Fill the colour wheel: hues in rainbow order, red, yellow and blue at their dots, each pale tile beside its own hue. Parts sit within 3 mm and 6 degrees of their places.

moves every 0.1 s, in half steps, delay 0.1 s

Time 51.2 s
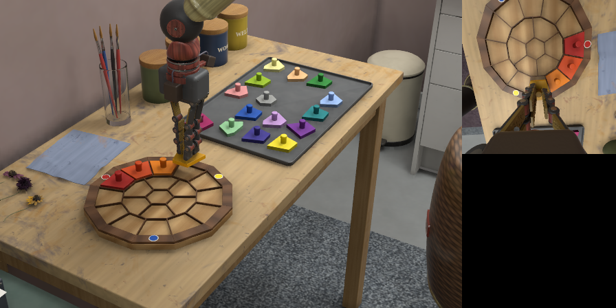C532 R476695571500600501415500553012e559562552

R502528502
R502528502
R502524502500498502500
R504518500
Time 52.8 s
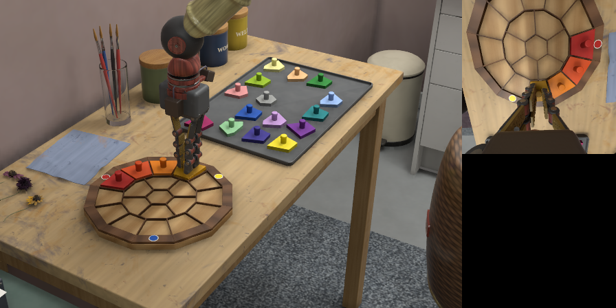C532 R476703571500600501414500551012e556566553

R506498504498504500500
R506498506
R504498508500498500500
R500498506500496500500
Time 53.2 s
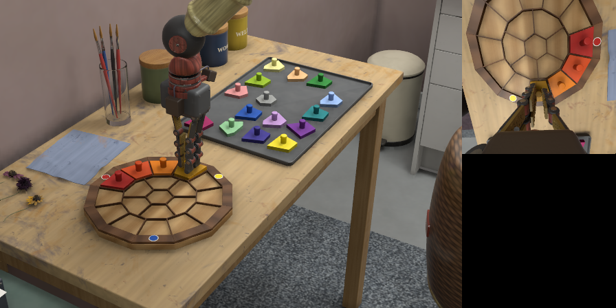C532 R477703571500600500415500553012e556566553

R496498504500496500500
R496498500
R496498498500502500500
R500498496500504502500
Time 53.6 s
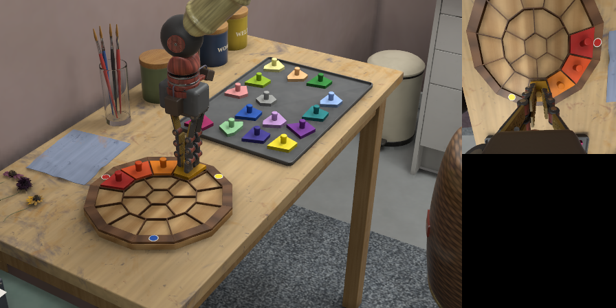C532 R476703572500600500414500551012e555566553

R502498496500504502500
R504498498
R504500500500498500500
R504502500
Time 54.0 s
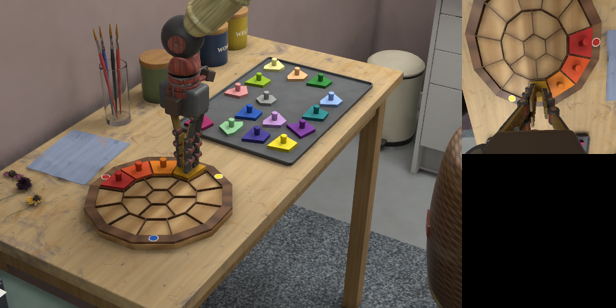C532 R476703571500600500415500552012e556566553

R504504500
hold
hold
R504494500
R506482500
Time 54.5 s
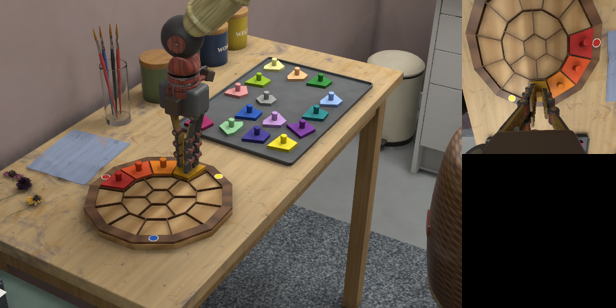C532 R476703571500600500414500552012e555566553

R504470500
R502460500
R504464500
R504472502
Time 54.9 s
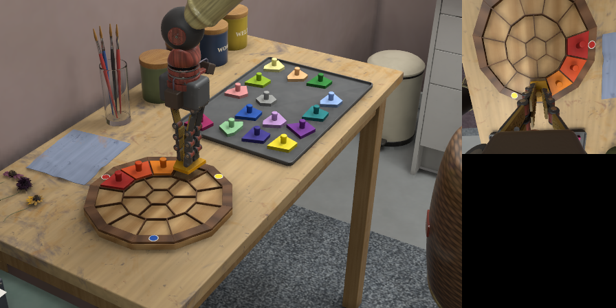C532 R476698571500600500414500551012e557563553

R502482502
R500488502
hold
hold
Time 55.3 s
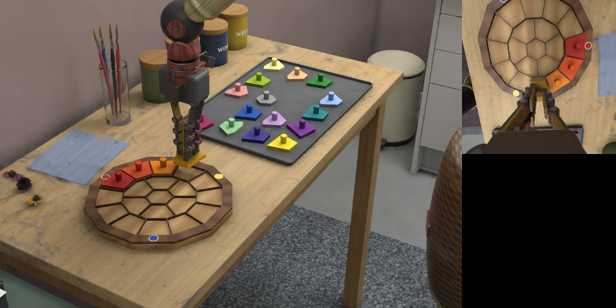C532 R476695571500600500414500551012e559562552

hold
R502506500500498500500
R500518500
R500528500500498500500
R500528500
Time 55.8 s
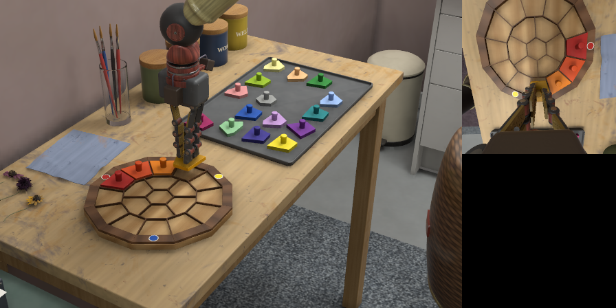C532 R476698571500600500414500551012e558563552

R502524500
R502520500
R502512500
R502506502
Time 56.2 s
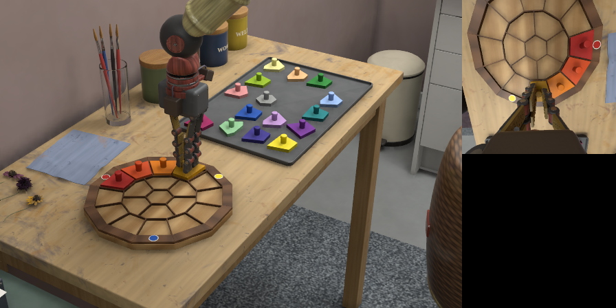C532 R476703571500600500414500550012e556566553

R502504500
hold
R502502500
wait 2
R502496498
R504492498500498500500
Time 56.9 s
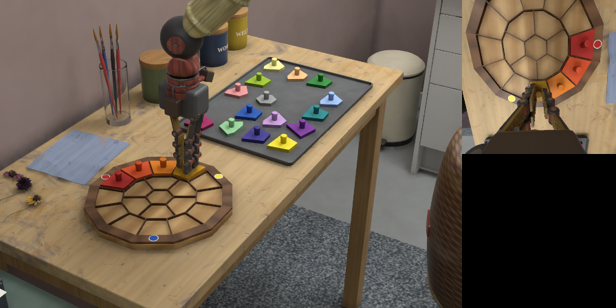C532 R476704571500600500414500550011e555567553

R506492498500494500500
R508496500500492500500
R506498502500498500500
R506500504500506500500
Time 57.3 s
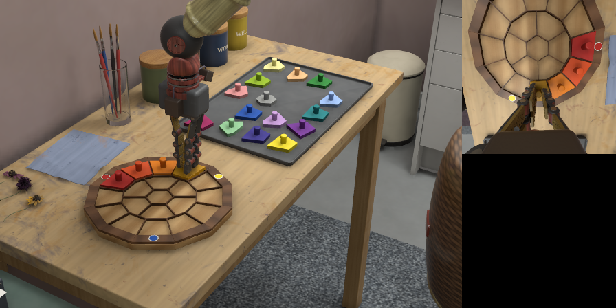C532 R476703571500600500412500548011e556566553

R504498506500510500500
R500498506500510500500
R498498506500504500500
R496498504500494500500
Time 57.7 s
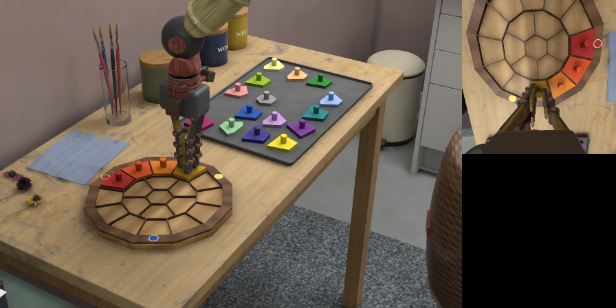C532 R476704571500600500415500552011e556566553

R496498502500488500500
R496496498500490500500
R498496496500498502500
R502496494500506502500
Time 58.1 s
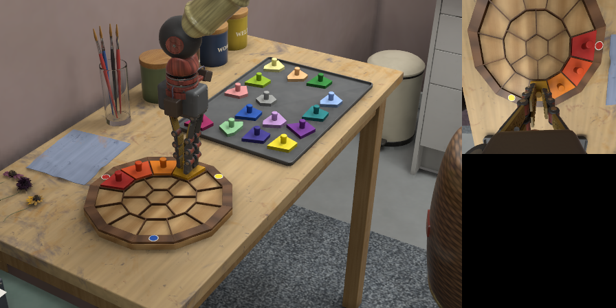C532 R476704571501600500412501548011e555567553

R504496498500510502500
R506496500500510502500
R504498502500504500500
R502500502500496500500
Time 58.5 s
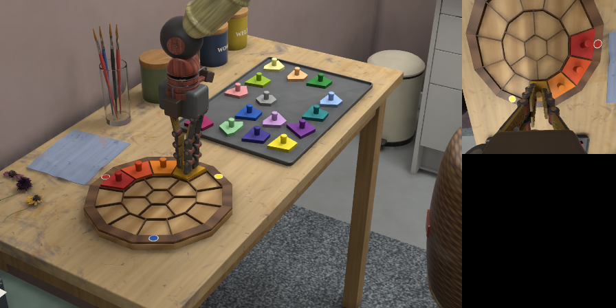C532 R476704571500600500414500552011e556566553

R502502502
R502504502
hold
hold
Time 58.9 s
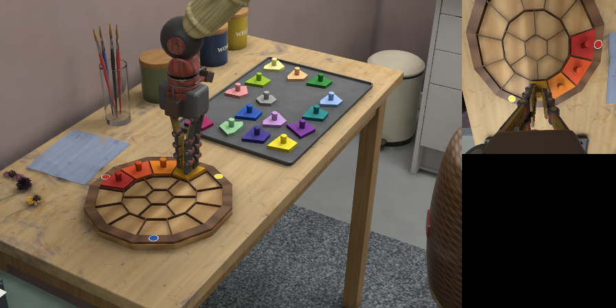C532 R476704571500600500413500550011e555566553

hold
R502500500500500500515
hold
hold
hold
